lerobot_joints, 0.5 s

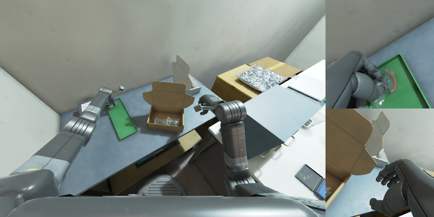R joints 13 14 -6 131 7 -90 18, 450 -210 209, 25 6 -97, 97 -6 25, 38, tips 15 20 124, 21 73 125, 4 74 125, -13 74 122, -27 76 109. L joints 53 20 -30 33 10 -52 46, 657 396 23, 0 0 -100, -80 -60 0, 2, tips 15 -33 125, 20 -49 125, 4 -49 126, -12 -47 122, -28 -49 109. Torso joints 396. Base. Head 0 50. Camera 69 0 664, 64 0 -77, 0 -100 0
{"right_j1.pos": 13.0, "right_j2.pos": 13.5, "right_j3.pos": -6.0, "right_j4.pos": 130.5, "right_j5.pos": 7.4, "right_j6.pos": -90.4, "right_j7.pos": 18.0, "right_grip.pos": 40, "right_thumb_x.pos": 14.6, "right_thumb_y.pos": 20.2, "right_thumb_z.pos": 124.2, "right_index_x.pos": 21.1, "right_index_y.pos": 73.5, "right_index_z.pos": 125.0, "right_middle_x.pos": 3.8, "right_middle_y.pos": 73.8, "right_middle_z.pos": 125.3, "right_ring_x.pos": -12.6, "right_ring_y.pos": 74.5, "right_ring_z.pos": 121.5, "right_little_x.pos": -27.5, "right_little_y.pos": 76.2, "right_little_z.pos": 109.4, "left_j1.pos": 53.0, "left_j2.pos": 19.9, "left_j3.pos": -30.2, "left_j4.pos": 32.7, "left_j5.pos": 9.9, "left_j6.pos": -52.4, "left_j7.pos": 46.1, "left_grip.pos": 2, "left_thumb_x.pos": 14.5, "left_thumb_y.pos": -32.5, "left_thumb_z.pos": 124.8, "left_index_x.pos": 20.3, "left_index_y.pos": -49.1, "left_index_z.pos": 125.2, "left_middle_x.pos": 3.9, "left_middle_y.pos": -49.0, "left_middle_z.pos": 125.7, "left_ring_x.pos": -12.1, "left_ring_y.pos": -47.5, "left_ring_z.pos": 121.8, "left_little_x.pos": -27.9, "left_little_y.pos": -48.7, "left_little_z.pos": 109.3, "t1.pos": 396.3, "forward.pos": 0.0, "left.pos": 0.0, "turn_left.pos": 0.0, "pan.pos": 0.0, "tilt.pos": 50.0}

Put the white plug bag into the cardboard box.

{"right_j1.pos": 13.1, "right_j2.pos": 13.5, "right_j3.pos": -5.9, "right_j4.pos": 130.6, "right_j5.pos": 7.4, "right_j6.pos": -90.5, "right_j7.pos": 18.0, "right_grip.pos": 40, "right_thumb_x.pos": 14.8, "right_thumb_y.pos": 20.5, "right_thumb_z.pos": 124.2, "right_index_x.pos": 21.1, "right_index_y.pos": 73.3, "right_index_z.pos": 125.0, "right_middle_x.pos": 3.8, "right_middle_y.pos": 73.5, "right_middle_z.pos": 124.6, "right_ring_x.pos": -12.6, "right_ring_y.pos": 74.2, "right_ring_z.pos": 121.5, "right_little_x.pos": -27.5, "right_little_y.pos": 75.7, "right_little_z.pos": 109.4, "left_j1.pos": 51.6, "left_j2.pos": 26.1, "left_j3.pos": -30.8, "left_j4.pos": 53.1, "left_j5.pos": 13.7, "left_j6.pos": -68.5, "left_j7.pos": 46.8, "left_grip.pos": 0, "left_thumb_x.pos": 16.1, "left_thumb_y.pos": -49.3, "left_thumb_z.pos": 119.8, "left_index_x.pos": 19.7, "left_index_y.pos": -41.8, "left_index_z.pos": 122.2, "left_middle_x.pos": 4.6, "left_middle_y.pos": -42.8, "left_middle_z.pos": 122.9, "left_ring_x.pos": -12.1, "left_ring_y.pos": -47.3, "left_ring_z.pos": 121.8, "left_little_x.pos": -27.7, "left_little_y.pos": -49.4, "left_little_z.pos": 109.3, "t1.pos": 395.8, "forward.pos": 0.2, "left.pos": 0.1, "turn_left.pos": 0.0, "pan.pos": 0.0, "tilt.pos": 50.0}
